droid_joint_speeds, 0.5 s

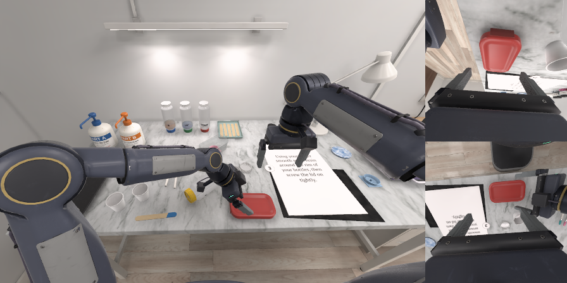R joints -11 6 9 84 -20 97 18, 392 -213 231, 0 0 -100, 0 100 0, 110. L joints -23 30 19 103 5 38 -55, 375 -125 87, 0 -59 -80, 100 0 0, 110. Torso joints 451. Camera 59 -3 577, 79 -2 -62, -2 -100 0

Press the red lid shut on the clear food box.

[0.00, 0.00, 0.00, 0.00, 0.00, 0.00, 0.00, 0.00, 0.01, 0.01, 0.00, 0.02, 0.00, -0.02, -0.01, 0.00, 0.000]
